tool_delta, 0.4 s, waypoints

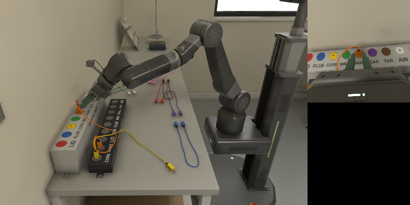R -279 424 805, -71 70 -1, -1 0 100, 22. Base. Camera 567, 0 46 89, 100 0 0

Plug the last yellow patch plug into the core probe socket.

R484486443500482513500 B500500500
